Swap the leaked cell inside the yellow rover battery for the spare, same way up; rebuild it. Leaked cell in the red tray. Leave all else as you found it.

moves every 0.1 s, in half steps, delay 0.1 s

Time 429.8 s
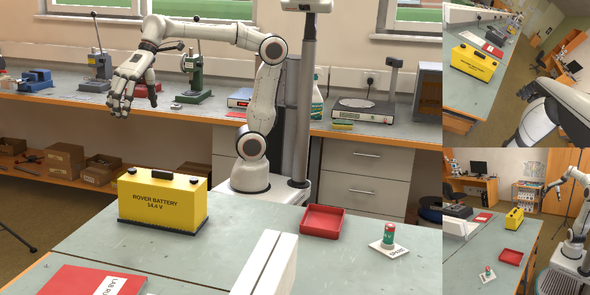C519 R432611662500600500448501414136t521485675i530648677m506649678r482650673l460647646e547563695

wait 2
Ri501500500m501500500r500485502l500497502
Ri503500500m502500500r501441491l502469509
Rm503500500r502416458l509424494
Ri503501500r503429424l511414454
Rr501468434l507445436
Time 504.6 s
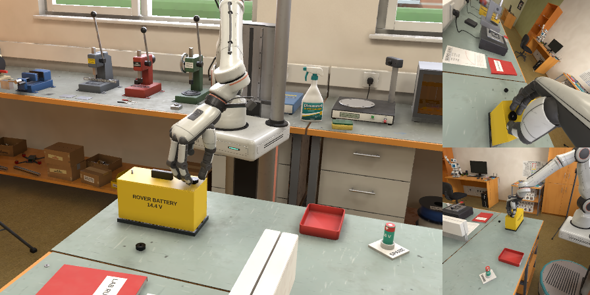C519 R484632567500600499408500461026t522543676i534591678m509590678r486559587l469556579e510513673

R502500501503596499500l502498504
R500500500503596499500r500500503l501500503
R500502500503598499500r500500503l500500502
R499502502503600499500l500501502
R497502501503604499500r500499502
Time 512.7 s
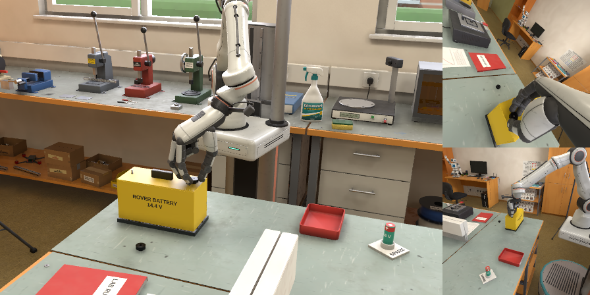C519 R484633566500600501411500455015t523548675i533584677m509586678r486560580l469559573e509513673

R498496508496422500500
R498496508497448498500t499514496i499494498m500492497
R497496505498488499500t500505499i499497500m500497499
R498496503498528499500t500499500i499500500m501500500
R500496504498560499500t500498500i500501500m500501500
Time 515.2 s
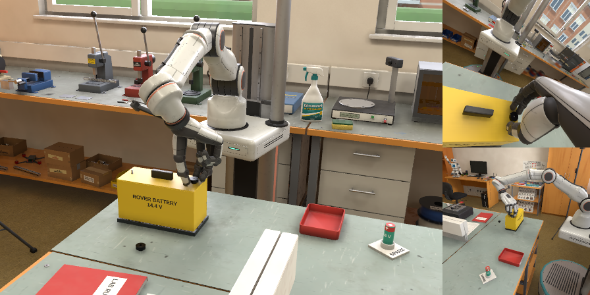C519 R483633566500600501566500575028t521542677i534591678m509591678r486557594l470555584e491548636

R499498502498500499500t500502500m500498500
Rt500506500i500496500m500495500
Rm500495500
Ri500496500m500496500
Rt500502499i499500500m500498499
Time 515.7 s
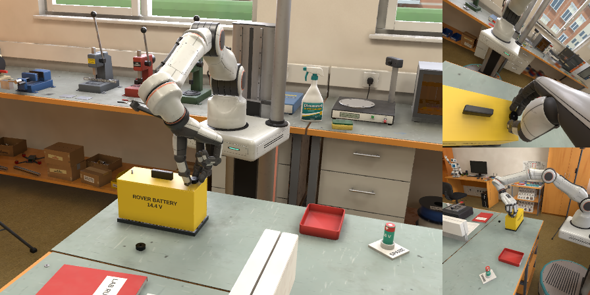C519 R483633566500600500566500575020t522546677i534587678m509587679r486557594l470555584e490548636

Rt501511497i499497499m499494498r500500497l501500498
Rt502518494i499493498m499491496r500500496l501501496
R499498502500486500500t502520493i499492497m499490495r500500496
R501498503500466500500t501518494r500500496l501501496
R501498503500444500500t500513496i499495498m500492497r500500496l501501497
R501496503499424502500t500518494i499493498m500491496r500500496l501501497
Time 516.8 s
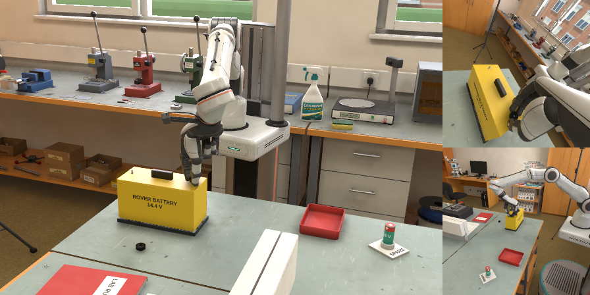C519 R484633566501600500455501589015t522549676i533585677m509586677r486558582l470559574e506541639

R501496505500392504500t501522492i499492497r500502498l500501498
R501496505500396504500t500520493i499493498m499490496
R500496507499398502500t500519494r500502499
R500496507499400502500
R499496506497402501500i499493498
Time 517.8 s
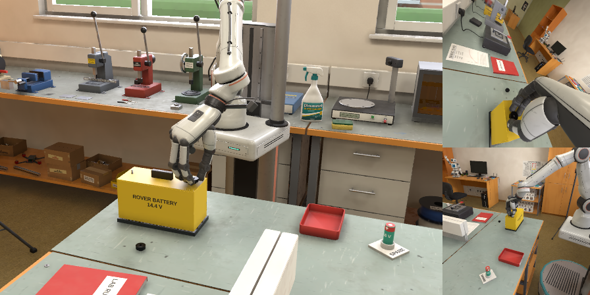C519 R484633567499600501427501431016t522548676i534586677m509586678r486560580l469560572e508511679

R497496505497480498500t500506499i500498500m500497499
R498496503497520498500t500499500i500499500m500499500
R499496502498556499500t500499500i500500499m500501500
R502496501500580500500t500498500i500502500m500501500
R502498501502590501500t500498500i500503500m500502500
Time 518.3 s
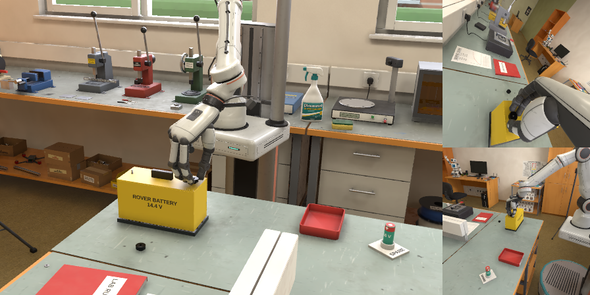C519 R484632567500600499412500452020t522546677i534587677m509587678r486560580l469560572e509512675

R500498500502594501500t500498500m500503500
R500500500503596499500
R500500500503596499500i500499500
R500502500503600499500t500498500i500499500r500498503l500499502
R500502500503604499500i500501500r500499505l501497507
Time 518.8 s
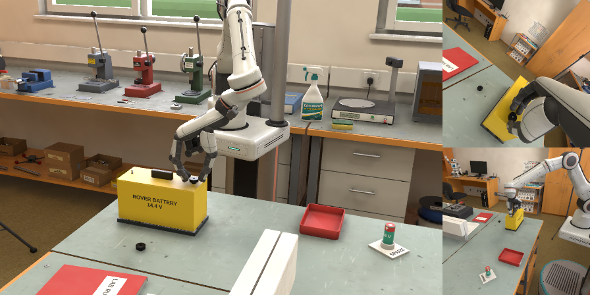C519 R484631566499600499408500540024t522544676i534589678m509590678r486560580l469559572e512525653

R497502501504604498500r500499505l500498505
R497502501502606497500r500498509l501496505
R497502501502610497500r500498507l501497504
R496504502500610496500r500499507l501498504
R496504502499608497500
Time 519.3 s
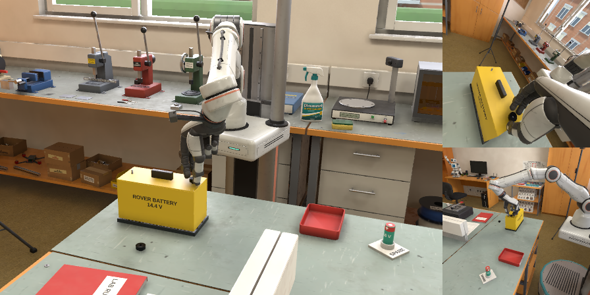C519 R484632566499600500487500599026t522543677i534590678m509590678r486557592l470554581e503547635

R496502502499598497500l501501502
R496500502499590497500l501501502
R496500502498578496500t500505500i500497501m500495500l500501502
R498500503498560496500
R498498503i500496500
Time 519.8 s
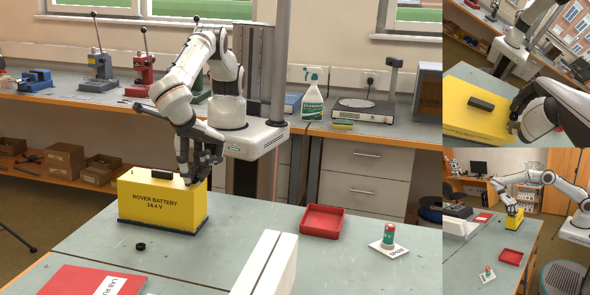C519 R483633566499600502561500580021t522546677i534588678m509587678r486557594l470555584e492550634

R499496502498488496500t500505499i499498499m500498499
R499498502497452498500t501511496i499495498m500494497r500500496l501501497
R499498502498428499500t501513496i499495498m500493497l501501496
R501498503500412500500t501514496i499494498m499493497r500500496
R502498504501400503500t501519494i499492497m499491496r500500496l501501496
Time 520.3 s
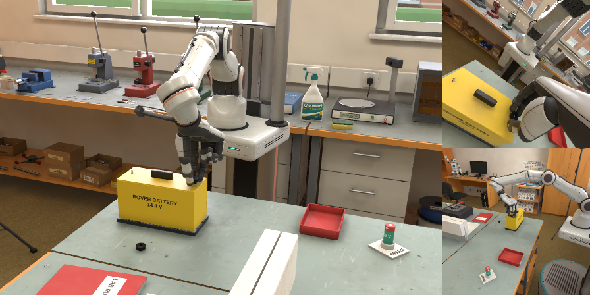C519 R484633566501600500519500598017t522548676i533586677m509586678r486557590l470556581e497550633

R502496504501392503500t501520493i498491497m499490495r500500496
R502496504501390503500t500521493i498490497m500490496r500501496l501501497
R501496505501388503500t499521493m500490496r500501496l500501497
R501494505501390503500t499522492i499490497r500501496l500501497
R501496505499396502500t498522492r499501496l500501497
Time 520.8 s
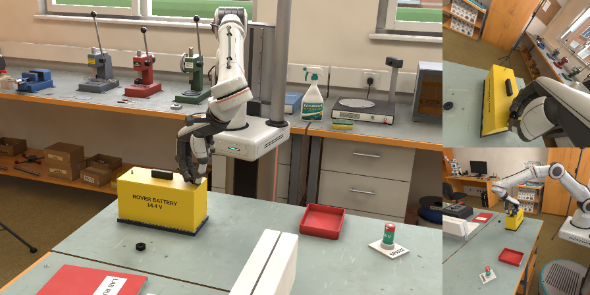C519 R484633566501600500426500567014t524549676i533585677m508584677r486558584l470558575e510533645

R501496505499396502500t498521493i499491497m500492496r499501497l500501497
R499494506499398502500t497518494i498493498m500492497r499501497
R499496506499400502500t497517494m500493497r500502498
R499496506497404501500t496517495l500500499
R499496506497406501500t496516495i499494498m500494497r500502499
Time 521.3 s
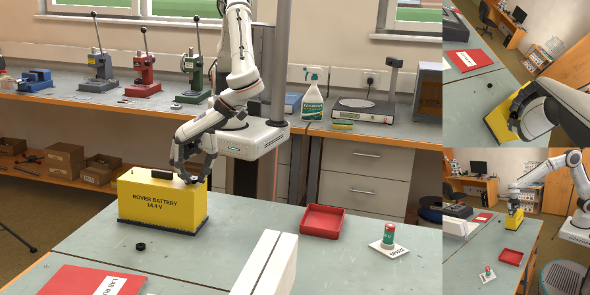C519 R484633566500600501402501478014t523549676i533585677m508584677r486560580l469559572e511516667

R499496506497404501500t496515495
R499496506496414500500t497514496m500495498
R499494506496436500500t498513496i499495499
R497494505t499506498i499497499m500497499
R498494503498512499500t500499500i500499500m500499500
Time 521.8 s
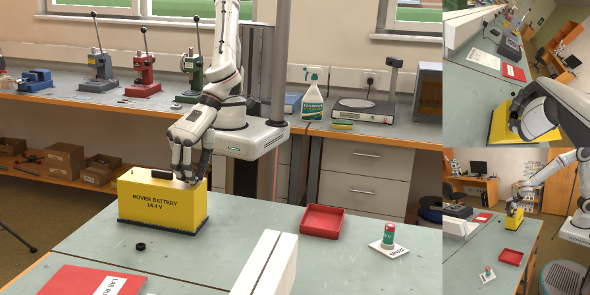C519 R484633567499600501435500424015t522549676i534586678m508585678r486561579l469559572e507510681

R499494502498548499500i500500499m500500499
R499496502498574499500t500498500i500501499m500501499
R499496502500590500500t500498500i499502500m500502500
R500498500502594501500t501498500i499502500m500503500
R501498498503596499500
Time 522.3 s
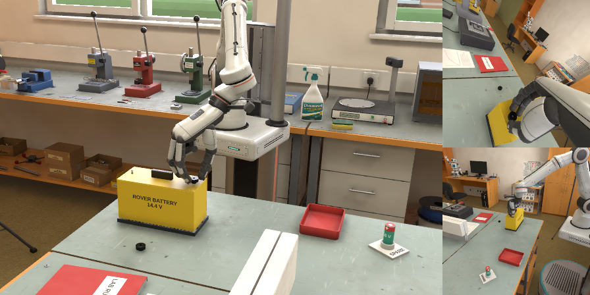C519 R484632567500600499402500482022t521545676i533588677m508588678r486561579l469559572e511515668

R501500498503596499500i501500500
R500502500503598499500t500499500i501500500m500501500r500499502l500499502
R500504500503600499500t499498500i500501500m501501500r500497509l501497507
R497502501504604498500r500498507l501498505
R497502501502606497500i500501501m501501501r500499504l501498508
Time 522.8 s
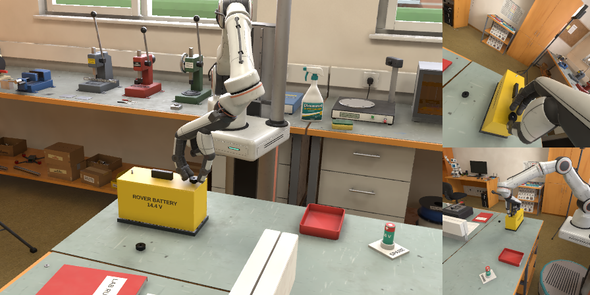C519 R484631566499600499429500570025t521543676i534590677m509590677r486558586l469556577e510533645

R497502501502608497500r500498505
R496502502502608497500l501499506
R496504502500608496500t500498501i500501500m500501500r500498504l501500503
R496504502499602497500r500500503
R496502502499590497500
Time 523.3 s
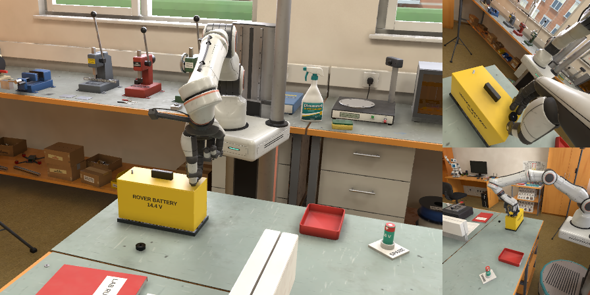C519 R484632566498600501521500598028t521541677i534591678m509591678r486556592l470555584e498551633

R496500502498580496500r500501502
R496498502498564496500
R498498503498544496500
R499498502496520495500
hold
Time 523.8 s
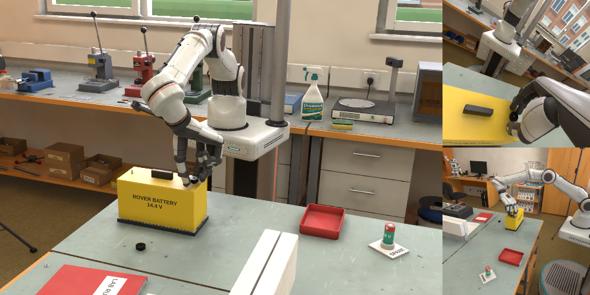C519 R483633566500600501566499575029t521541677i534591678m509591678r486557594l470556584e491549635

R498498503498500499500
hold
R499498502
Rt500507500i500495500m500495500
Ri500494500m500494500
Rt500503500i500498500m500498500
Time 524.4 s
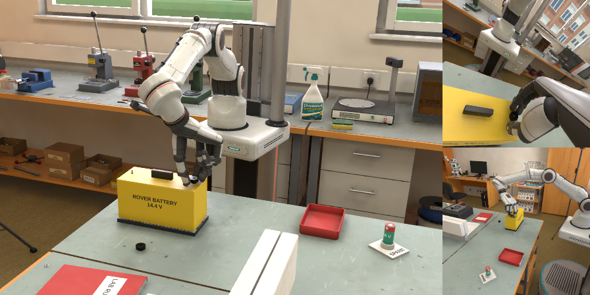C519 R483633566500600501567499575021t521546677i534587678m509588678r486557594l470556584e490548636

Rt501506498i499498499m499497498r500500499l500500499
R498498503498492499500t500501499m500497499r499500500l500500501
R498498503498474499500i500499500m500499500
R501498503500454500500t500506498i500497499m500497499r500501499l500500499
R501498503501432503500t501515496i499494498m500493497r500500496l501500496
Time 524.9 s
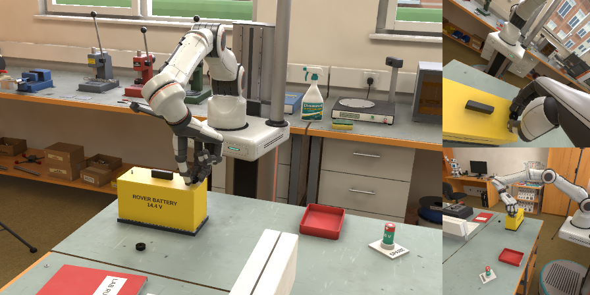C519 R483632566501600500551500586018t521547676i534586678m509587678r486557593l470556585e493550634

R501498503501416503500t502521494i498491497m499490496l501501496
R502498504501404503500t502520494r500500496l501501496
R502498504501396503500t501518494r500500496l501501496
R501498505501390503500t501516495m500492497r500501496
R501498505501388503500t501514496i499493498m500493497r500501496l500501497
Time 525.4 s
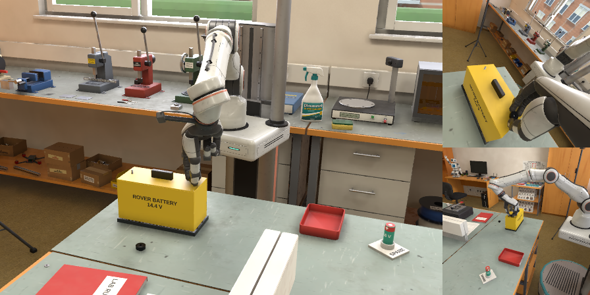C519 R484633566501600499463501593015t522549676i533585677m508586678r486557587l470557578e505542638

R501498505500390504500t500513496i499494498m500494497r500501496l500501497
R501498505500394504500t500511497i500496499m500495498r500501496l500501497
R500496507500398504500t500511497m501496498r500501496l500501497
R500498507499400502500t500510497l500501497
R499498506499402502500t500510497i499497499r499502498l500501498
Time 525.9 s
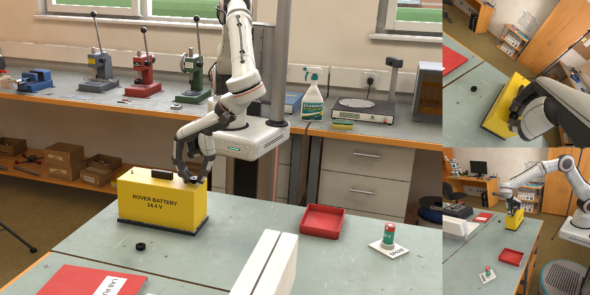C519 R484633566500600501402500519015t522549676i534585677m509586677r486558581l469559573e512522657

R499496506497402501500t500509497
R499498506497404501500r499502499
R499498506497406501500t500511497r500502499
R499496506496412500500t500514496i499495499m499494498
R499496506496432500500t500516495i499494498m499493497
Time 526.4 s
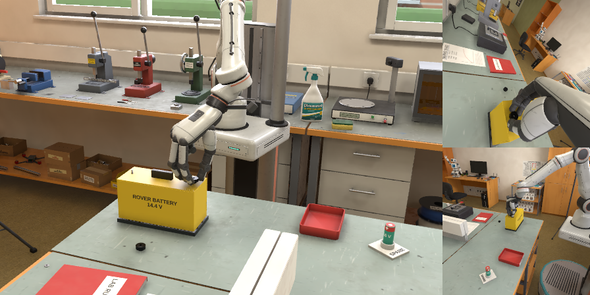C519 R484633567499600501424500435016t522549676i534585677m509586677r486561579l469559572e508511678

R497496505497462498500t500509498i499496499m500496499
R498496503498504499500t500501500i500499500m501499500r500499500
R499496502498542499500t500498500i500501500m501501500
R499496502498572499500t500498500m500501500
R499496502500588500500t500498499i500502499m500502499
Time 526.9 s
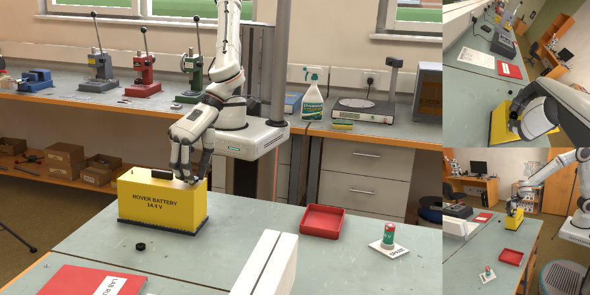C519 R484632567500600500416500445019t521547676i534587678m509587678r486560580l469559572e509511677

R500498500502594501500t500498500i500502500m500503500
R501500498502596501500t501498500i500502500m500502500
R500502500503598499500i500501500
R500502500503600499500r500499502l500499502
R499502502503602499500t500498500i500501500r500496505l501496504
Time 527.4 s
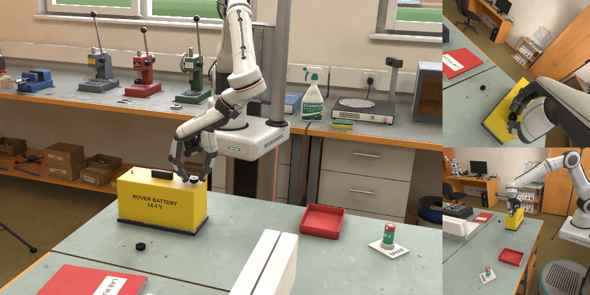C519 R484631566499600499406500533024t522544676i534589677m509590678r486560580l469559573e512524655

R499502502503604499500m500501500r500498508l500499506
R497502501502606497500r500499506l501499504
R497502501502608497500r500500504l500501505
R496502502502608497500r500500503l501498506
R496504502499610497500r500500503
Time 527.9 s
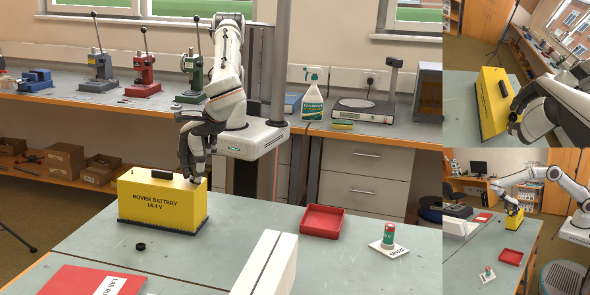C519 R484632566499600500478499597027t522542676i534590678m509591678r486557589l469557581e504545636

R496504502499606497500r500500503l501499503
R496502502499594497500r500500503
R496500502498582496500t500502500i500498500m500497500r500500503l501500501
R498498503498568496500t500504500i500496500m500495500
R498498503498546496500
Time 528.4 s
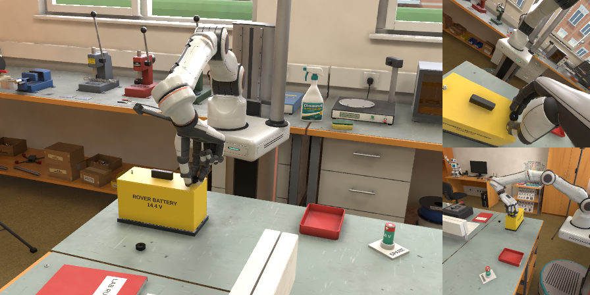C519 R483633566498600501557500582023t522544676i534588678m509589678r486557593l470555585e492550634

R499498502498504496500t500503500i500497500m500501500
R499496502498466496500t500507498i499498499m499496498r500500499l500500499
R501498503498436499500t502521493i498491497m499488495r500500496l500500497
R501498503498418499500t503534486i497484494m499482492l501500496
R503498502500404500500r500500496l501501496
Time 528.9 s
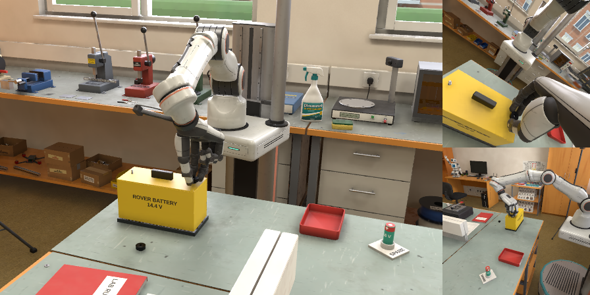C519 R483633566501600500526500596015t523549675i533585677m509586677r486557590l470555582e496550633

R502498504501394503500i497484494m499483493r500500496l501501496
R504496505501390503500t501531488i497485495m499484493r500500496l501501496
R504496505501390503500t501529489i498487495m499485494r499501496
R503496507501392503500t500527490i498488496m500487495r499501496l500501497
R503496507499392502500t500524492i499490497m500489496r499501496l500501497
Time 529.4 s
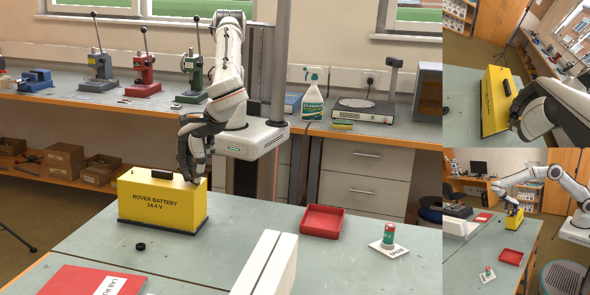C519 R484633566501600500431500573014t523549676i533584677m508585677r486557584l470557577e509535643

R503498507499396502500t499520493i498492497m500490496r500501496l500501497
R502498508498398503500t499518494i499493498m500491497l500501497
R500498507499400502500t498516495i499494498m500492497r500502498
R500498507499402502500t498515495m500493497l500501499
R499498509497404501500r499502499l500501499
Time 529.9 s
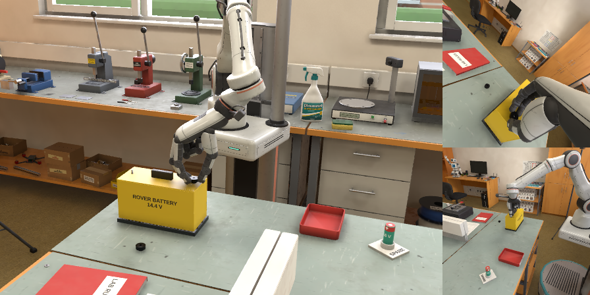C519 R484632566500600501401500485015t522548676i534584677m509586678r486559580l469559573e511517666

R499498509498406499500r499502499
R498498508498408499500t499517495m500492497
R498496508496428500500t499518494i498493498m500491496
R498496508496456500500t499513496i499495498m500493497
R499496506498496499500t500503499i500498499m500498499
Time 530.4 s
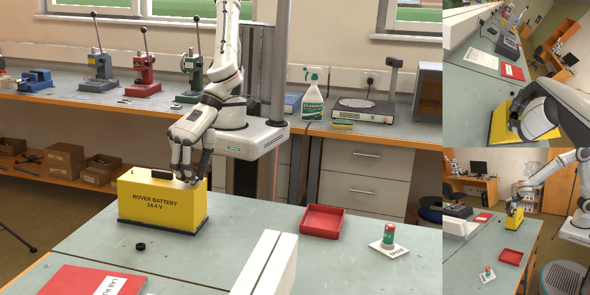C519 R484632566499600501435500424015t523549676i534585677m509587678r485561579l469559572e507510681

R498496503499534497500t500499500i501500500m499500500
R498496503498566499500t500498500i500501500m500501500
R499496502500586500500t500498500i499502500m500501500
R502498501502594501500t500498500i499502500m500502500
R502500501502596501500
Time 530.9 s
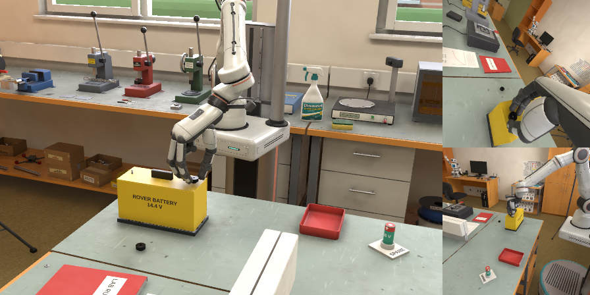C519 R484632567500600499403500475021t522545676i534588677m509589678r485561579l469559572e510515670

R500500500503596499500
R498500499503598499500
R498502499503602499500t500499500i500501500m500501500r500499502l500499502
R500502500503604499500t499498500i500502500r501497509l500497508
R497502501502604497500l500499505
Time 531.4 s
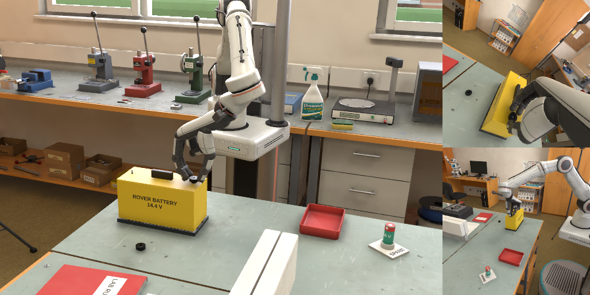C519 R484631566499600499423499564024t522544676i534589677m508590678r486559582l468558575e511531647

R497504501502606497500r500499505l502496505
R496504502502608497500t500499501r499500503l502499505
R496504502500608496500i500501501r499500503l501498504
R496502502499606497500t500499501i500502501m500502500r500500503l500501504
R496502502499596497500t500499500r500500503l500500502
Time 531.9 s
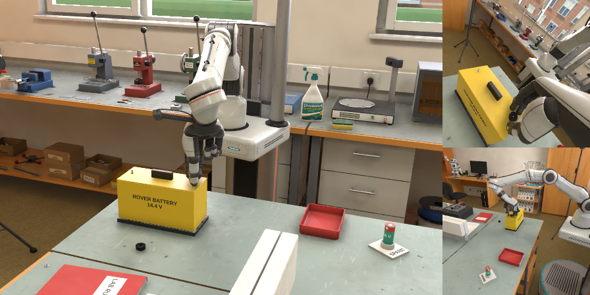C519 R484632566498600500514500599027t521542677i534591678m508591678r486558591l469555583e499550633

R496500502498586496500r500500503l501500502
R496498502498570496500r500499502
R498498503498554496500
R499500502498530496500
hold
